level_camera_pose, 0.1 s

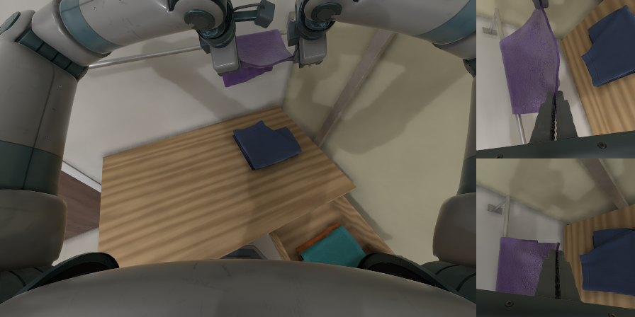R 177 211 518, 17 67 72, 14 71 -69, 3. L -5 212 483, 18 67 72, 13 71 -69, 4. Base. Head 0 54. Camera 1482, 0 82 58, 100 0 0
R544553380517567572514571431003 L499553371518567572513571431004 B500500500 E500500

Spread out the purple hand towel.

R542550369521578558513557419000 L496550362521578558513557419000
